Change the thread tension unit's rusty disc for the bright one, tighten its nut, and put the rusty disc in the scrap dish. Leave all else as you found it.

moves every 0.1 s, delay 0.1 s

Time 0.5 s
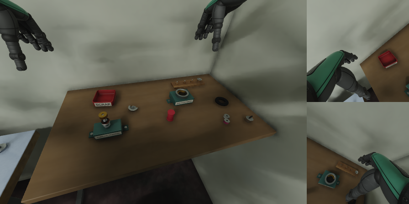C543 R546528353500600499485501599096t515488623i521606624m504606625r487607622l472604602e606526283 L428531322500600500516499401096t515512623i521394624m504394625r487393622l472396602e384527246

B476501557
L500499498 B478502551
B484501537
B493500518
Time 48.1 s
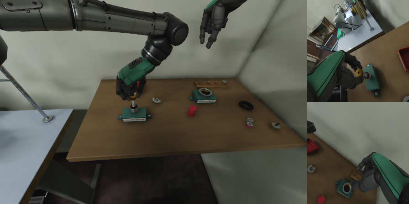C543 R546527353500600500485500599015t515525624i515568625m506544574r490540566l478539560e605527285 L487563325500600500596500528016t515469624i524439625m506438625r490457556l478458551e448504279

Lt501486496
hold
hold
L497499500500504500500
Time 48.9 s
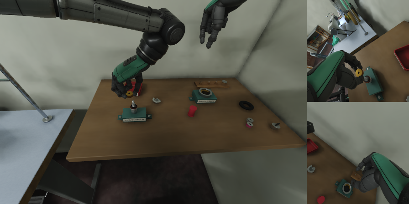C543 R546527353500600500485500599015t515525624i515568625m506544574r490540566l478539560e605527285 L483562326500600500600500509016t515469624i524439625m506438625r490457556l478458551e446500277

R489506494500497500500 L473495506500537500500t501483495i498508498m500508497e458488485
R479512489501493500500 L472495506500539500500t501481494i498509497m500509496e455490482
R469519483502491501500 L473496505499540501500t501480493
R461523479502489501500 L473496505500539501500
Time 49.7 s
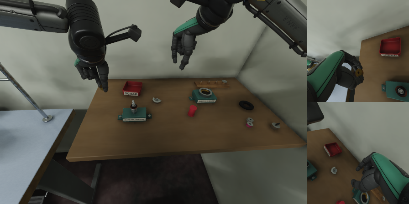C543 R522542340499600504461496592015t515525624i515568625m506544574r490540566l478539560e604532287 L460559331500600500551500414015t514469624i524439625m506438625r490457556l478458551e408497260

R456527476501487502500 L473500506500539500500
R456527476501491501500 L474501505500537500500e468523473
R456527477 L476501505500534500500e476519477
R458526477500499500500 L482501504500526500500
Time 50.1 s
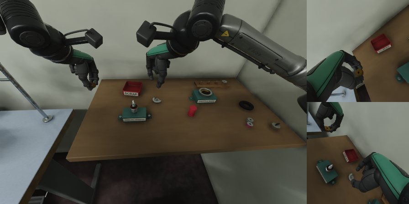C543 R506552332497600506448493585015t515525624i515568625m506544574r490540566l478539560e598537291 L451559333500600500505500400015t514469624i524439625m506438625r490457556l478458551e391506248

R462524479 L488501502500517500500
R472518485 L495500501500508500500
R482511490 Lt502486496i499507498m500507497
R491504495 Lt502487496
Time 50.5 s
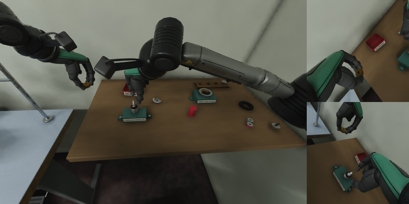C543 R490562323497600506447493585015t515525624i515568625m506544574r490540566l478539560e587541297 L445560334501600500478500402015t514469624i524439625m506438625r490457556l478458551e387511243

hold
L500500499t501487496
hold
hold
hold
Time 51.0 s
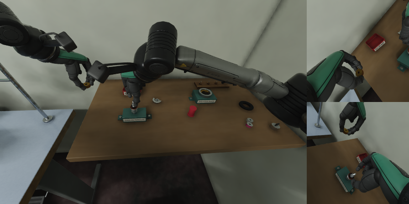C543 R488563322497600506447493585015t515525624i515568625m506544574r490540566l478539560e585541297 L445560334500600500478500402016t515469624i524439625m507438625r490457556l478458551e387511243

R500503503
R499507507
R499513509
R499517508
R500519505
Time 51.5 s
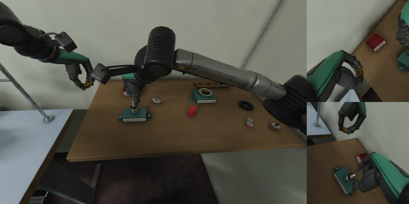C543 R487566325497600506447493585015t515525624i515568625m506544574r490540566l478539560e585542297 L445560334500600500478500402016t515469624i524439625m507438625r490457556l478458551e387511243

R500517502
R500513500
R500510499
hold
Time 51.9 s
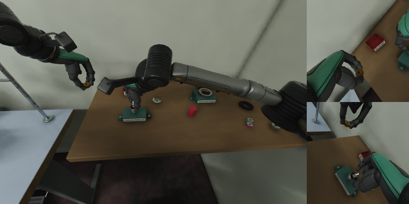C543 R487574326497600506447493585015t515525624i515568625m506544574r490540566l478539560e585546297 L445560334500600500478500402016t515469624i524439625m507438625r490457556l478458551e387511243

hold
hold
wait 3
R500499500
hold
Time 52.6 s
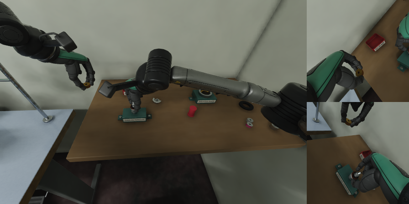C543 R487575326497600506447493585015t515525624i515568625m506544574r490540566l478539560e586546296 L445560334500600500478500402016t515469624i524439625m507438625r490457556l478458551e387511243

hold
hold
Rt500506500i500495500
hold
Rt500506500i500495500
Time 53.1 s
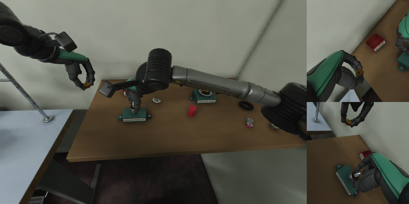C543 R487575326497600506447493585014t515526625i515567625m506543574r490540566l478539560e586546296 L445560334500600500478500402016t515469624i524439625m507438625r490457556l478458551e387511243

Rt500502500i500499500
Rt500506498i500495498m500500499r500500499l501500499
Rt501510497i501491497m500500497r500500497l501500497
R500499500t501509497i501493498
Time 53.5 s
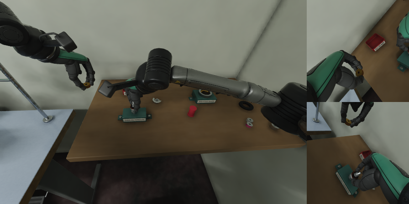C543 R487575326497600506447493585011t515528625i515564625m506543574r490540566l478539559e586546296 L445560334500600500478500402016t515469624i524439625m507438625r490457556l478458551e387511243

R500498500m500500497r500500497
R500496500m500500497r500500497l500500498
R500493500i501495499m500500497l500500498
R500492500m500500497r500500497l501501498
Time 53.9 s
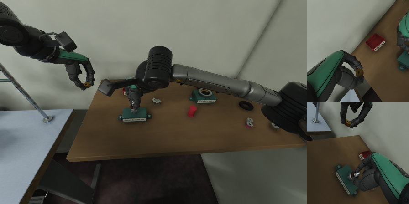C543 R487573326497600506447493585006t515532623i516561625m506544570r490540562l479539556e586546297 L445560334500600500478500402016t515469624i524439625m507438625r490457556l478458551e387511243

R500492500i501494498m500500497r500500497l501501498
R500494500t500506499m500500497l500501498
Rm500500497r500501497l500500498
hold
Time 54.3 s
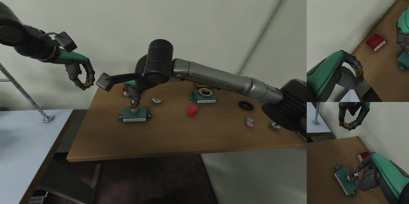C543 R487571326497600506447493585006t515531624i516560624m507544566r490540559l479541553e585544297 L445560334500600500478500402016t515469624i524439625m507438625r490457556l478458551e387511243

Rm500501498l500501498
hold
R500498499m500501498r500501499
R500494499
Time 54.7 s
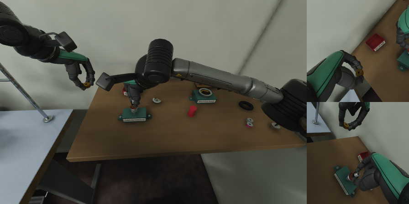C543 R487571326497600506447493585006t515531624i516560624m507545564r490541557l478541551e585544297 L445560334500600500478500402016t515469624i524439625m507438625r490457556l478458551e387511243

R500489500
R500486500t501506499r499502499
R500484500
R501485501
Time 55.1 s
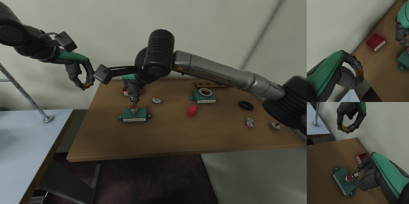C543 R487566326496600506447493585006t515531624i516560624m507545563r490542556l478542551e585542297 L445560334500600500478500402016t515469624i524439625m507438625r490457556l478458551e387511243

R506488503500501500500
R516494508500503500500t502507498i501494499
R526499513500505500500
R535503517500507500500
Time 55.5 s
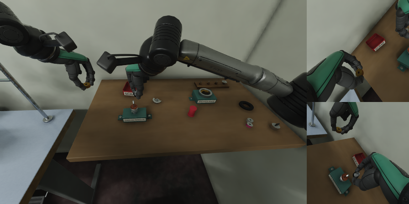C543 R492562328497600506450493586006t515532624i516561625m507545563r490543556l478542551e586540297 L445560334500600500478500402016t515469624i524439625m507438625r490457556l478458551e387511243

R540504520500508500500i501492498
R543505521500508500500
R543505522500509500500
R543505522500509500500
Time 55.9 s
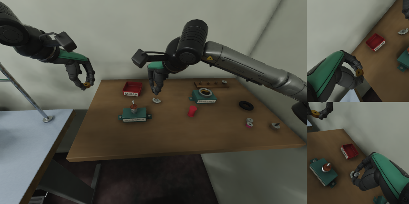C543 R508564337497600506460493591006t516532624i516560625m507545563r490543556l478542551e598541291 L445560334500600500478500402016t515469624i524439625m507438625r490457556l478458551e387511243

R542504522500509500500
R542504521500509500500
R542504521500508500500
R543504521500508499500
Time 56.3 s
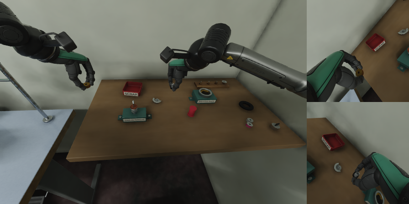C543 R526566346498600506472493596006t516532624i516560625m507545563r490543556l478542551e607541283 L445560334500600500478500402016t515469624i524439625m507438625r490457556l478458551e387511243

R543505521500509499500
R543505522500509500500
R542504522501509500500
R542504521501509500500
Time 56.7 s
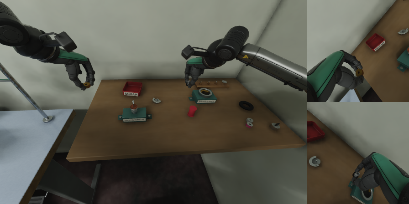C543 R544568355499600506484494598006t516532624i516560625m507545563r490543556l478542551e614541277 L445560334500600500478500402016t515469624i524439625m507438625r490457556l478458551e387511243

R542504521500508500500
R543505522500508500500
R543504522501509500500
R543504521501509499500
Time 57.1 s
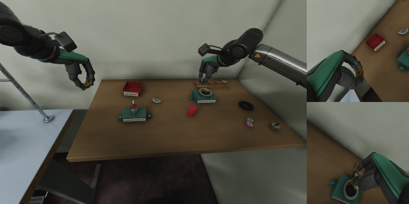C543 R560570363499600506494494600006t516532624i516560625m507545563r490543556l478542551e617541273 L445560334500600500478500402016t515469624i524439625m507438625r490457556l478458551e387511243

R542504521500509499500
R542505521500509500500
R542505522500509500500
R543504522501508499500
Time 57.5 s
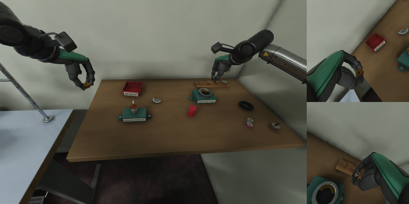C543 R580572374500600506509494599006t516532624i516560625m507545563r490543556l478542551e618541272 L445560334500600500478500402016t515469624i524439625m507438625r490457556l478458551e387511243

R541504521501508499500
R538504519501508500500
R532503516501507500500
R523501511500505500500
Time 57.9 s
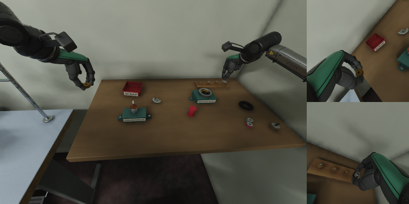C543 R597574382501600506520494598006t516532624i516560625m507545563r490543556l478542551e616541274 L445560334500600500478500402016t515469624i524439625m507438625r490457556l478458551e387511243

R513500507500503499500
R505500503
hold
hold
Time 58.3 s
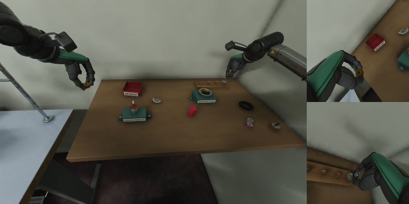C543 R602575385502600506524494597006t516532624i516560625m507545563r490543556l478542551e614542276 L445560334500600500478500402016t515469624i524439625m507438625r490457556l478458551e387511243

R501505501501500500500
R502511503
R502516503
R500516502
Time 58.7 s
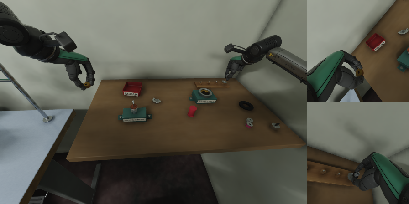C543 R602577386502600507524493597006t516532624i516560625m507545563r490543556l478542551e614542276 L445560334500600500478500402016t515469624i524439625m507438625r490457556l478458551e387511243

R500513501
R500509500
hold
R500502499
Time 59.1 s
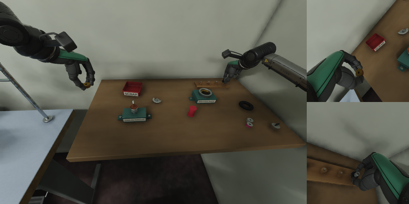C543 R602583386502600507524493597006t516532624i516560625m507545563r490543556l478542551e614544276 L445560334500600500478500402016t515469624i524439625m507438625r490457556l478458551e387511243

R500502500
hold
Rt500504499i500494498
Rt500502500i500498500 Lt502487496i498508497m499506498
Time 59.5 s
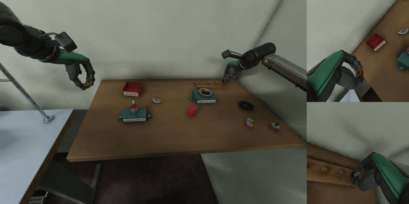C543 R602583386502600507524493597006t516532624i516560625m507545563r490543556l478542551e614544276 L445560334500600500478500402016t515469624i524439625m507438625r490457556l478458551e387511244

Rt500499500i500501500
Rt500499500i500501500
Rt500498500i500502500
Rt500497500i500502500
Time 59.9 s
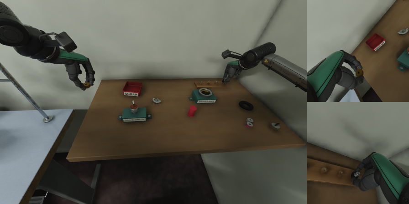C543 R602583386502600507524493597007t516531624i516562625m507545563r490543556l478542551e614544276 L445560334500600500478500402016t515469624i523439625m506438625r490457556l478458551e387511244

Rt500495500i500504500
Rt500495500
Rt500495500i500502500
Rt500498500
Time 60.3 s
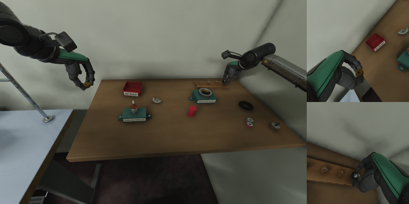C543 R602583386502600507524493597014t515526624i516566625m507545563r490543556l478542551e614544276 L445560334500600500478500402016t515469624i523439625m506438625r490457556l478458551e387511243

R500498500t501500500i500501500m500499503r500498502l500499501
R500492500t500501500m500499506r500499504l500499503
R499485499m500500507r500498507l500499503
R495478497i499501500m500500506l501499506
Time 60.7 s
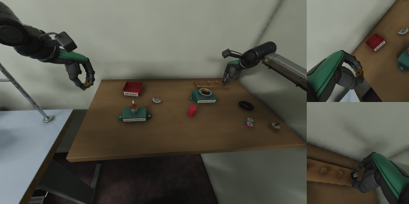C543 R602581386502600507524493597015t516526624i516567625m507544567r490542558l478541553e614544276 L445560334500600500478500402016t515469624i523439625m506438625r490457556l478458551e387511243

R491476495m500500506r500500504l501500504
R488482493m500499504r500500502l500500503 Lt500487497
R487491493m500500502r500500502l500500502
R491497495m500500501
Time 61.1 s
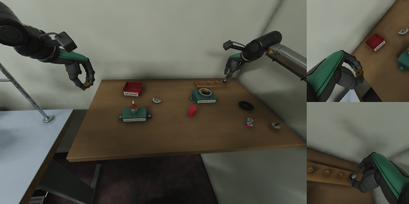C543 R598573384502600507524492597015t515526624i515568625m507543573r490541564l478540558e614542276 L445560334500600500478500402016t515469624i523439625m506438625r490457556l478458551e387511243

Rr500500502
hold
Rr500499501l501499501
Rt500499501
Rt499496501i499506501
Rt499485502i499518502
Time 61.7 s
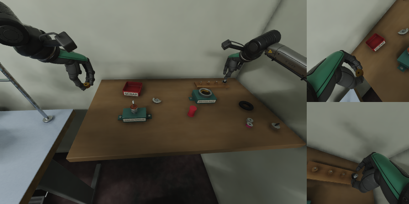C543 R597573383502600507524493597016t515525624i515568625m507543574r490540566l479539560e615542276 L445560334500600500478500402016t514469624i523439625m506438625r490457556l478458551e387511243

Rt500472501i500526501
Rt500468498i500530497
Rt500476497i501521496
Rt500488497
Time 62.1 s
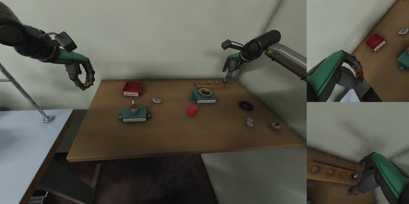C543 R597573383502600507524493597060t515496625i514599626m507544574r490540566l479539560e615542276 L445560334500600500478500402016t514469624i523439625m506438625r490457556l478458551e387511243

hold
hold
R495499497500499501500t500506501i500493502
R488498494500497501500t500512502i500488502
R477497488500495500500t500514500i500484498
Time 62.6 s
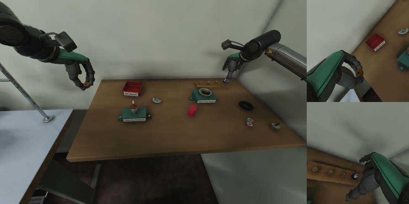C543 R596573383502600507524493597071t515488623i515606624m507544574r490540566l479539560e615542275 L445560334500600500478500402016t514469624i523439625m506438625r490457556l478458551e387511243

R468497483499493500500t500513496i500488495
R462496480499492500500t500510491i500490489
R460496479499492500500t501512484i501489485e503496497
R459496478499491500500t501509486i501489488
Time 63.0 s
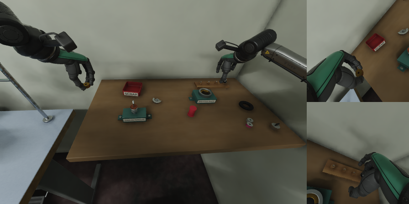C543 R584572377501600507515493599043t515507621i515586620m507544574r490540566l479539560e616541274 L445560334500600500478500402016t514469624i523439625m506438625r490457556l478458551e387511243

R459496478499491500500t501511490i501491493
R459495479499491500500t499502499i500500499
R459495479499491500500t500500499i501498499 Lt501486496i499507498
R459495479499491500500t500503499
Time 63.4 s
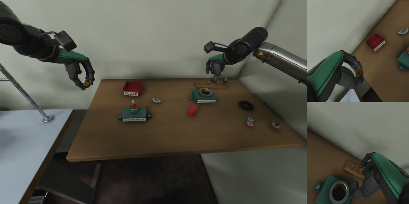C543 R569570369501600507504493600026t516518607i516574608m507544574r490540566l479539560e617540273 L445560334500600500478500402016t514469624i523439625m506438625r490457556l478458551e387511243

R459496478499492501500t500503498i500496499r500500499l500500499
R459496478499492501500t500501499i500498500r500501500l500501500
R459495479500491500500l500501500
R459495479500491500500t500502500i500498500m500500499r500500499l500500499
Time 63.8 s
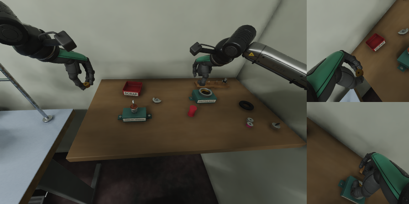C543 R552568359500600506491494599023t516520606i517572607m507544574r490540566l479539559e615541276 L445560334500600500478500402016t514469624i523439625m506438625r490457556l478458551e387511243

R459496479499491500500t500500501i499500500m499500500r500499500l500499500
R460496479499491500500t500502500i500498500r500500499
R459495478499491500500t501501500i500501500m500500501r500500501
R459495478499491500500i500501500
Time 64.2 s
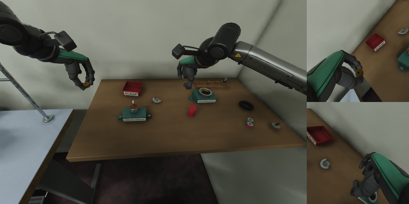C543 R532566350499600505477495597022t516520607i517571607m506544574r490540566l478539559e610542281 L445560334500600500478500402016t514469624i523439625m506438625r490457556l478458551e387511243

R459496479499491500500e483497516
R460496479500492500500
R460496479500492500500
R459496479500491501500
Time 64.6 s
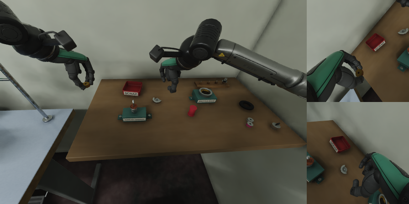C543 R515564340499600504465496594021t517522606i517572607m506544574r490540566l478538559e602541288 L445560334500600500478500402016t514469624i523439625m506438625r490457556l478458551e387511243

R459497478499491500500
R459497478499491500500
R461498479500492500500
R468503483500493501500
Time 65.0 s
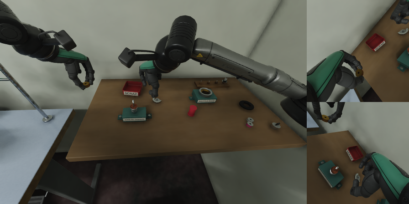C543 R500563332499600504455496589021t517522606i517572607m506544574r490540566l478538559e591540295 L445560334500600500478500402016t514469624i523439625m506438625r490457556l478458551e387511243

R477509488500495501500
R488514493
R496516497500499500500
R500518500
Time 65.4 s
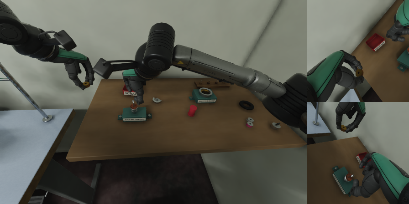C543 R488566326498600504447496585021t517522606i517572607m506544574r490540566l478538559e584542298 L445560334500600500478500402016t514469624i523439625m506438625r490457556l478458551e387511243

R500518500
R500518500
R500517500
R501514500
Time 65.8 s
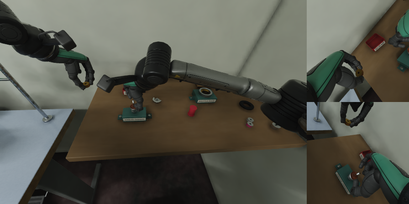C543 R487574326498600503447496584021t517522606i517572607m506544574r490540566l478538559e585545297 L445560334500600500478500402016t514469624i523439625m506438625r490457556l478458551e387511243

R500510499
R500505499
hold
hold
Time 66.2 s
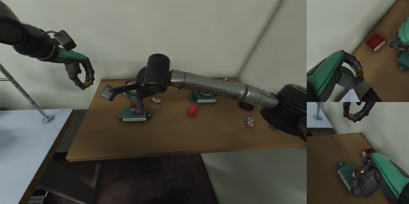C543 R487579326498600503447496584021t517522606i517572607m506544574r490540566l478538559e586547296 L445560334500600500478500402016t514469624i523439625m506438625r490457556l478458551e387511243

hold
R500500500
R500501501499500500500
hold
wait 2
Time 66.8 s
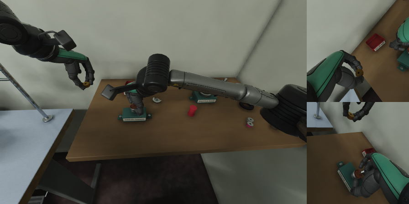C543 R487579326498600503447497585021t517522606i517572607m506544574r490540566l478538559e586547296 L445560334500600500478500402016t514469624i523439625m506438625r490457556l478458551e387511243

Rt500505500i500495500
hold
hold
Ri500495500
Rt500501500
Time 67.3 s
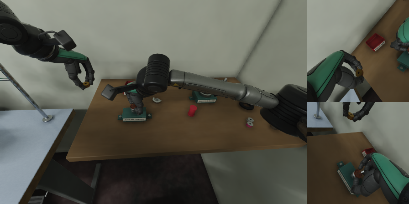C543 R487579326498600503447497584014t517526606i517567607m506544574r490540566l478538559e586547296 L445560334500600500478500402016t514469624i523439625m506438625r490457556l478458551e387511243

Ri500495500
Rt500499500i500499500
Rt500502499i500498499m500500498r500500498l501501499
Ri500498498m500500497r500500497l501501497 Lt502485495
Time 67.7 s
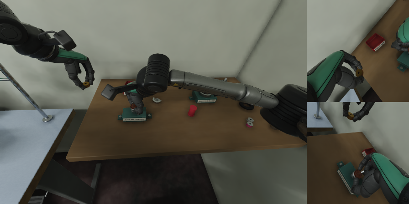C543 R487579326498600503447497584013t517526607i518564608m506544574r490540566l478539559e586547296 L445560334500600500478500402016t514469624i523439625m506438625r490457556l478458551e387511243

Rt501505498i501496498m500500497
R500497499t501504499m500500497r500500497
R500492500m500500497r500500497l500500498
R500488500m500500497l500500498
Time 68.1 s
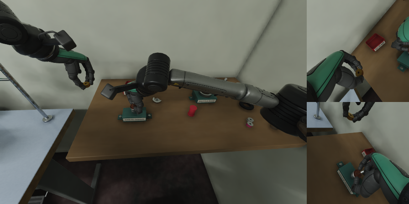C543 R487578326498600503447497585010t518528606i518563607m507544570r490540563l479539556e586547296 L445560334500600500478500402016t515469624i523439625m506437626r490457556l478458551e387511243

R500485500t500502499m500500497r500500497l500500498
R500484500i500496499m500500497l500501498
R500483500
R499483500m500501498r500501498l500501498
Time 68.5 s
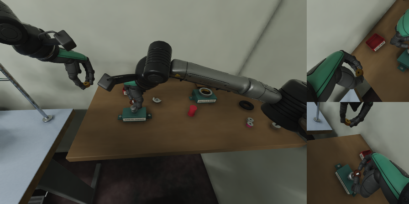C543 R487572326498600503447497584010t518529606i518563607m507544567r490540560l478540554e585544297 L445560334500600500478500402016t515469624i523439625m506437626r490457556l478458551e387511243

R499484501
R498488509
R496494521500499500500m500500499r500501499
R493501534501497500500
